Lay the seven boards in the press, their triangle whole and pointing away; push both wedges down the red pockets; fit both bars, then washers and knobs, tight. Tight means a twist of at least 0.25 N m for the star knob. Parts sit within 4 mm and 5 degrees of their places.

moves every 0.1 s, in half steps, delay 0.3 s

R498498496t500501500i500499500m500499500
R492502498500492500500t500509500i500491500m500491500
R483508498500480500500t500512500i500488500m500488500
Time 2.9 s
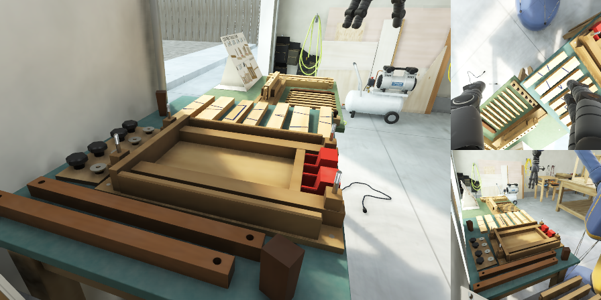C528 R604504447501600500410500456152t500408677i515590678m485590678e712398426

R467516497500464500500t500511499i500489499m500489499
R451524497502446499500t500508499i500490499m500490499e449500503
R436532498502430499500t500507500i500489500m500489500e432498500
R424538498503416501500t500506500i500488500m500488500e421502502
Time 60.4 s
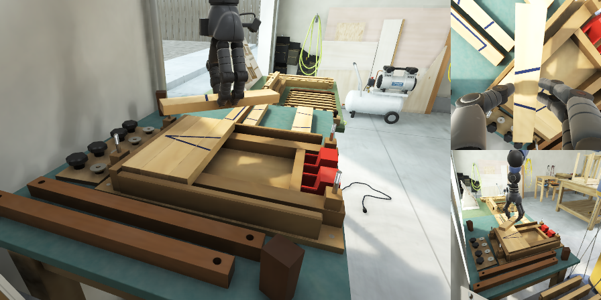C528 R502541394500600501545501411042t500468676i515532678m485532678e583397438

R521530441499450498500e484544500
R515542460499464498500e484554500
R510546476500478500500e485544497
R504540486500490500500e486532496
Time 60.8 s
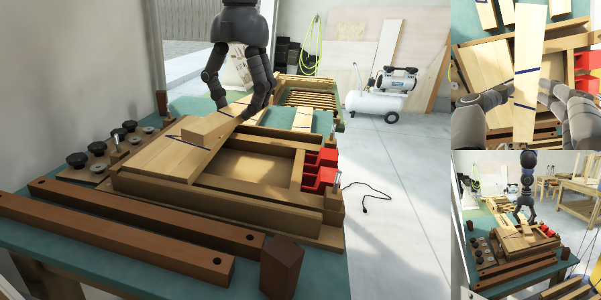C528 R508542376499600501584501446042t500468676i515532678m485532678e577395434

R502530492e492526498
R500518496
hold
hold
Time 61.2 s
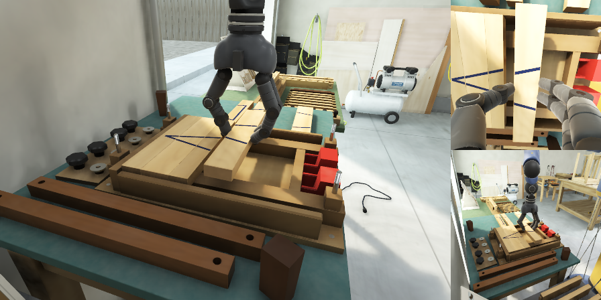C528 R511553369500600501595500469042t500468676i515532678m485532678e572404433

hold
hold
hold
hold
hold
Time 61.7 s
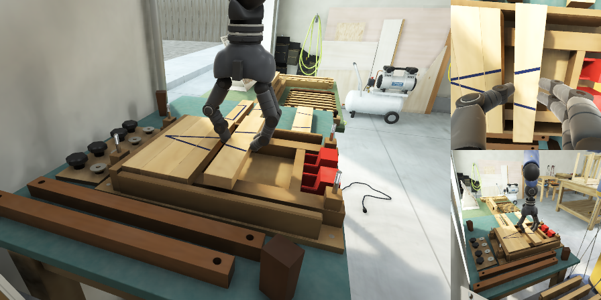C528 R511556368500600500595500469042t500468676i515532678m485532678e572406433

hold
R499498498
hold
R501496497
hold
R501496497
R499500498
R500506500499500498500
R500512500e507520508
R500514500e510532510
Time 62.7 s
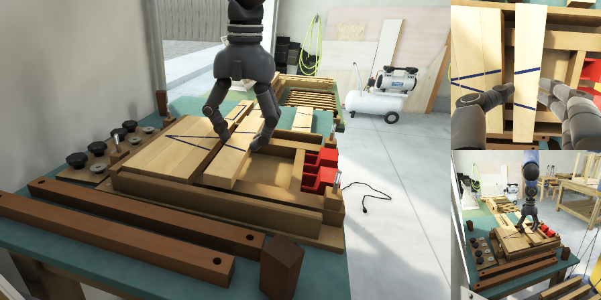C528 R510556369500600500595500469042t500468676i515532678m485532678e572406433

R501512497e509538509
R501508497e513530511
Re507522505
R501498497
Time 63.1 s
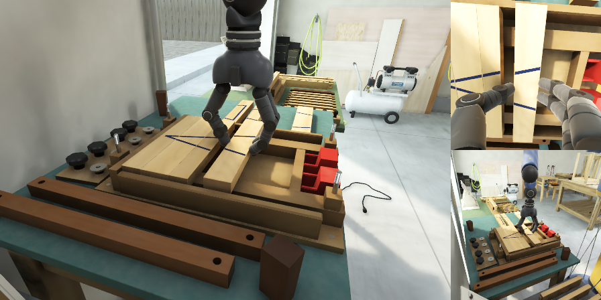C528 R510559369501600500595499469042t500468676i515532678m485532678e572411433

hold
hold
R501498497t500515496i500487497m500487497
Rt500505499i500495499m500495499
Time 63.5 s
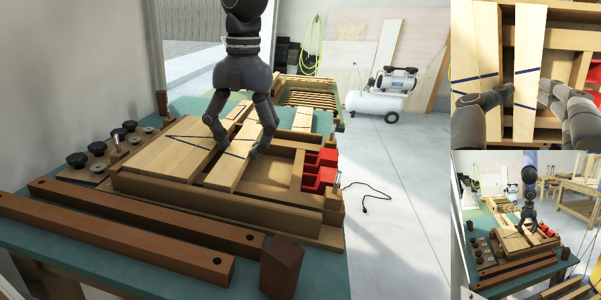C528 R510560369501600500595499469042t500468676i515532678m485532678e574415434

R501498497t500499500i500501500m500501500
Rt500498500i500502500m500502500
Rt500498500i500502500m500502500
hold
Ri500501500m500501500
hold
R501496497502500504500t500499500
R504486495506500519500
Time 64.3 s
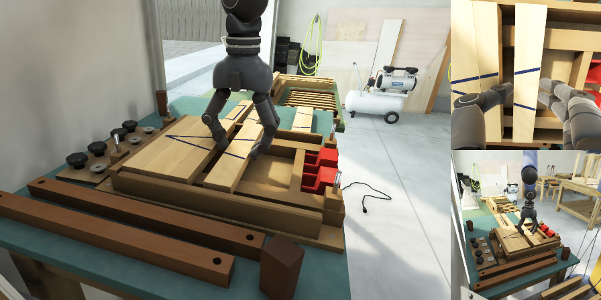C528 R510560369501600500595499469048t500464676i515535678m485535678e574415434

R502476495511500533500i500501500
R488480502509500525500t500499500e520494512
R470492507
R462498509
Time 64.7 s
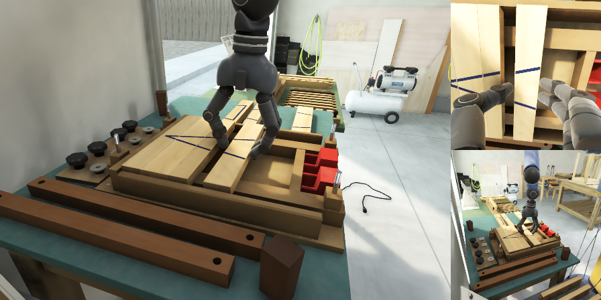C528 R510559369491600503595509469049t500464676i515535678m485535678e576415436

R465500507i500499500
R480498504
hold
Ri500496500m500497500
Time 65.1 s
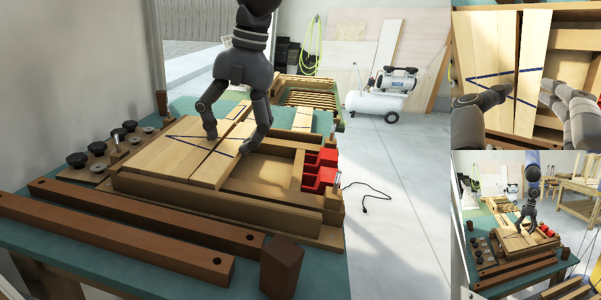C528 R505557370484599505594516469051t500463676i515537678m485536678e577413437

Ri500495500m500496500
hold
Ri500494499m500495500
R499498498i500497500m500498500
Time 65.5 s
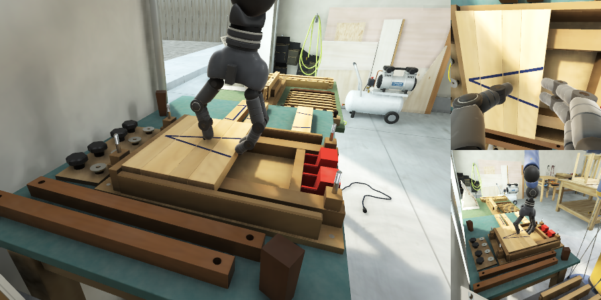C528 R503557371485599505594516469053t500463676i515539679m485539678e577414436

R507498496t500503500i500495499m500496499
R512494493t500504500
R509488495499500498500t500505499i500495499m500496499
R504482498498500492500t500505499i500496499m500496499
R505478504496500488500t500498501i500500501m500499501
R505474513495500487500i500501501m500500501
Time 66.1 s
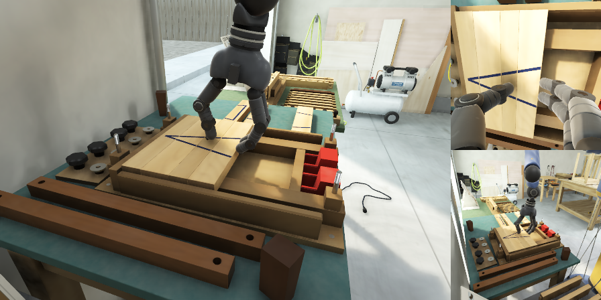C528 R504557371485599505594516469047t500466676i515535678m485535678e577413437

R508474532497500486500
R516478551497500486500e518478508
R524490569496500488500e538486520
R530500589e554496528
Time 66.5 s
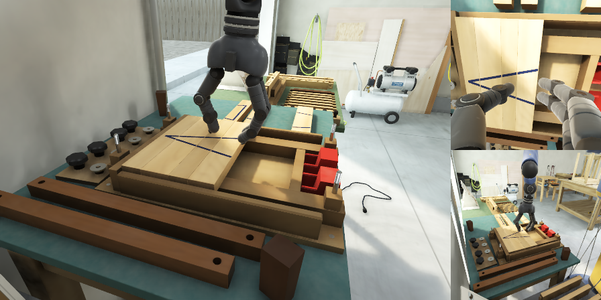C528 R505552374493600502595507469046t500466677i515534678m485534678e578410437

R536508604
R537510610e580524539
R539514615501500497500e584540538
R539512615e575528530
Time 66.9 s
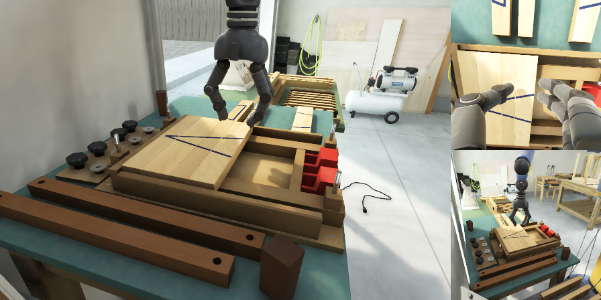C528 R510551388500600500595500469047t500465677i515534678m485534678e586406441

R538512613e571512526
R535512611e558508519
R536514604e551508515
R532516592e543508513
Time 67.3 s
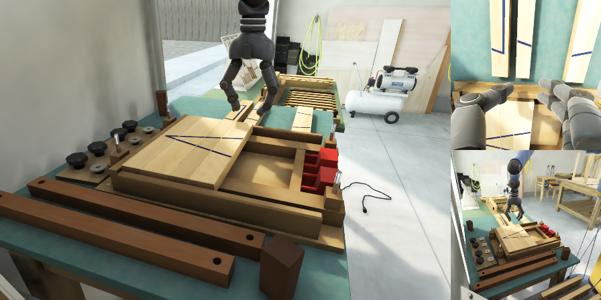C528 R519554418501600499595499469047t500465677i515534678m485534678e604411449

R527516579
R520518558
R513518536
R508514519e511528503
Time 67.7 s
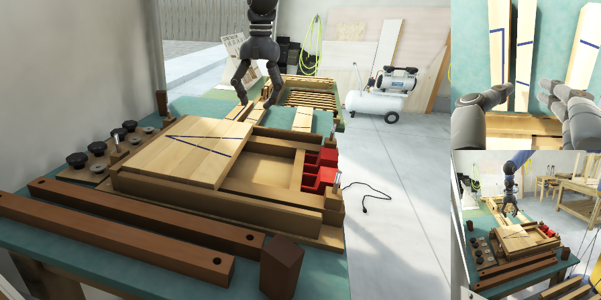C528 R526558441501600499595499469047t500465677i515534678m485534678e616412453

R503512505e512534505
R502508499501502502500e508526502
Re504512503
hold
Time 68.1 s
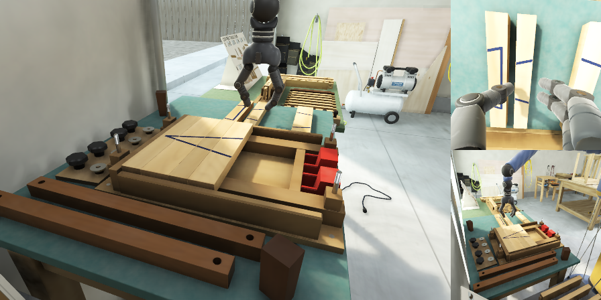C528 R528563448501600500595499469047t500465677i515534678m485534678e620416454

R501498497
hold
hold
R501516497
R498534496502498499500
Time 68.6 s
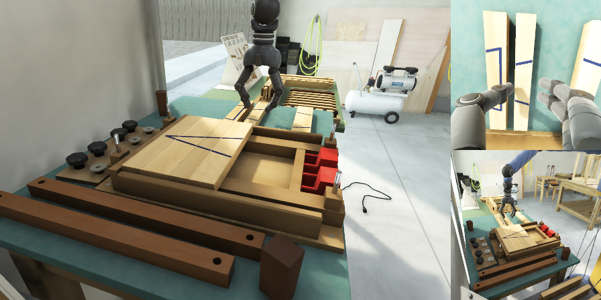C528 R528564448500600500595500468047t500465677i515534678m485534678e621419454

R500526496
R503506496
R509498495
R514498492t500499500
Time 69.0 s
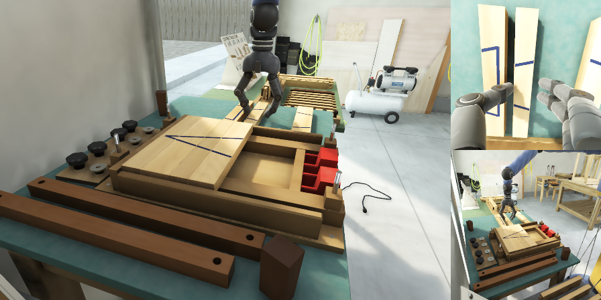C528 R528569448501600500595500469047t500465677i515534678m485534678e619421454

R512498493
R504496495
R495492498
R489490501
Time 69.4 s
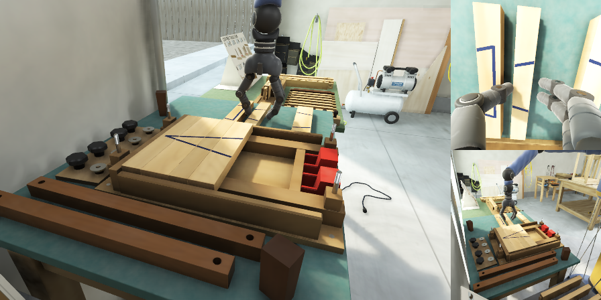C528 R530569448500600501595500469048t500464677i515534678m485534678e621422454

R494498501
R499508498
R501510497
R501506497
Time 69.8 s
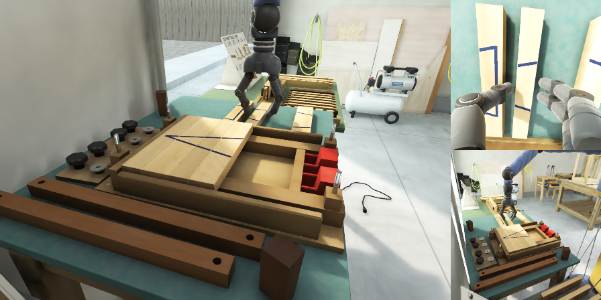C528 R529569448500600501595500469048t500464677i515534678m485534678e620421454

R501502497
hold
hold
Rt500504500i500495500m500496500
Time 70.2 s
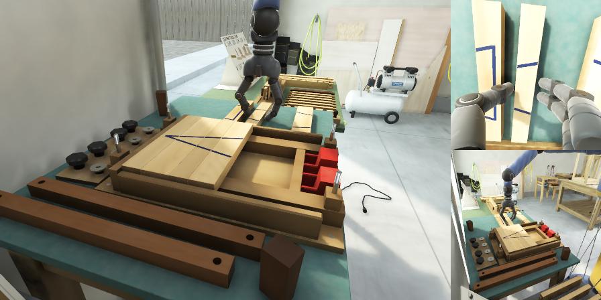C528 R529571448500600500595500469047t500465677i515534678m485534678e620423454

Rt500512500i500487500m500488500
Rt500512500i500487500m500488500
Rt500501499i500499499m500500499
Rt500507496i500494496m500496497
Rt500516493i500488494m500490495
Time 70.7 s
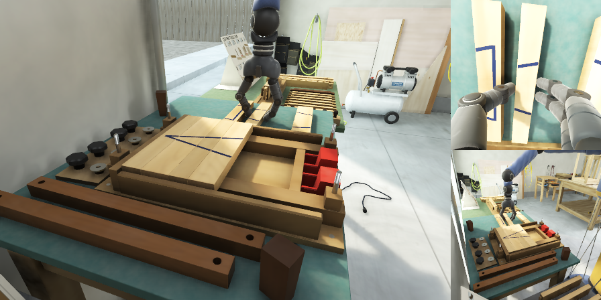C528 R529571448500600501595500469035t500471677i515528679m485528678e619423454

Rt500520493i500484495m500486496
Rt500519493
Rt500520493i500483495m500485496
R501496497t500520493
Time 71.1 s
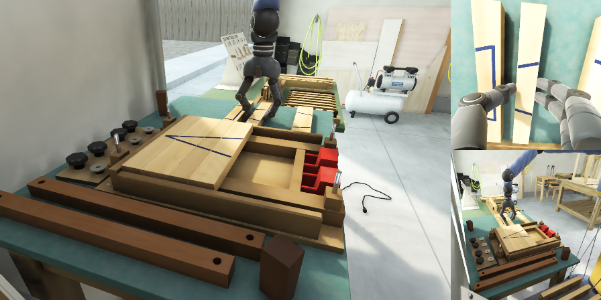C528 R529571448500600501595500469033t500472676i515527677m485527677e619423454

R501494497
R501482497
R501468497
R500448496
R501432493
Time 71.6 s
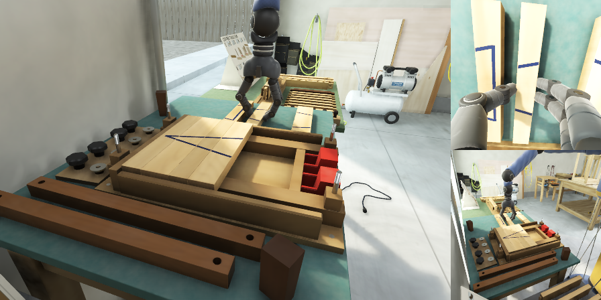C528 R529571448500600501595500469032t500472676i515527677m485527677e619423454

R499424482e510462501
R498430462e502464499
R494444442e497478499
R492462422e487490498
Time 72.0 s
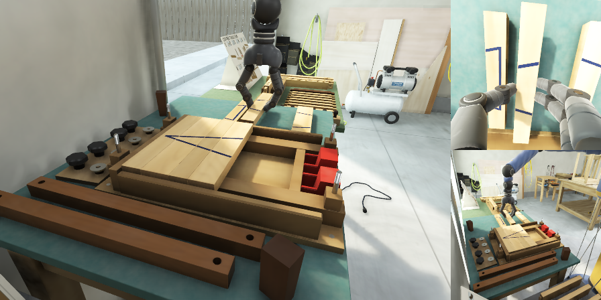C528 R529561448500600501595500469032t500472676i515527677m485527677e623418454

R488482402e469498494
R488496389e459506492
R487500384e454506491
R488500381e448508487
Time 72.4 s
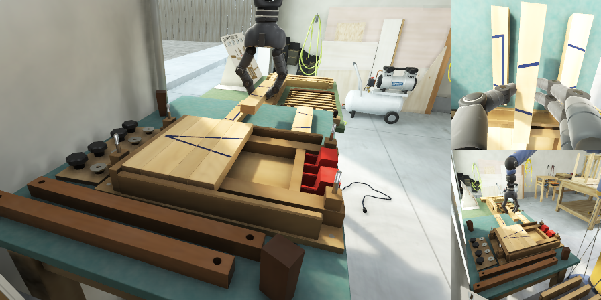C528 R528549436500600501595501469032t500472676i515527677m485527677e623412454

R488500381e444512485
R486498382e440514482
R488498381e437516480
R489500383e432516475
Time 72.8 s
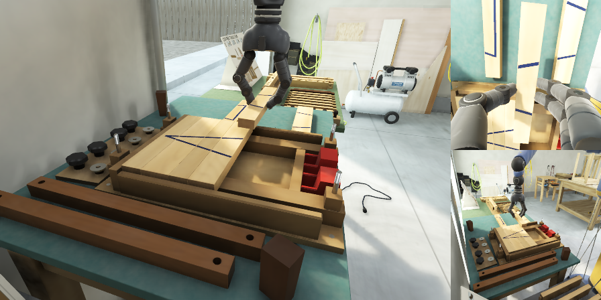C528 R525549414500600501595500469032t500472676i515527677m485527677e612412452

R488502390e434516474
R490504405e441514475
R493508424498500501500e451514477
R495514441
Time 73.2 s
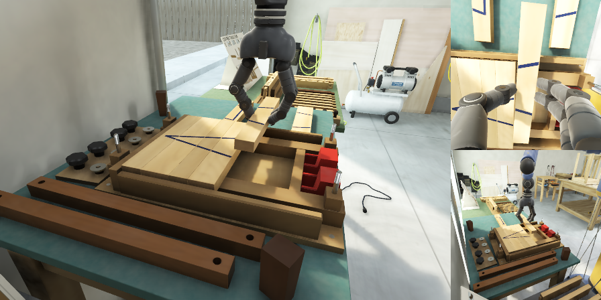C528 R523550385500600501595500469032t500472676i515527677m485527677e596415446

R498514462
R498512479
R500510491
R500506496
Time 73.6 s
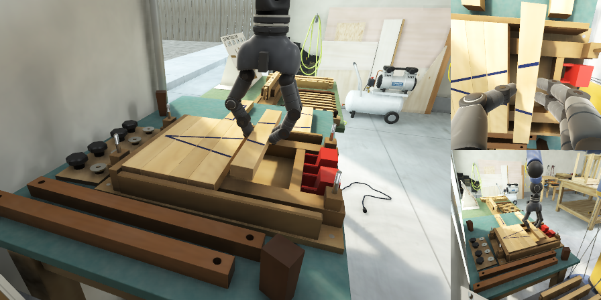C528 R521552369500600501595500469032t500472676i515527677m485527677e584418441

R501502497
hold
hold
hold
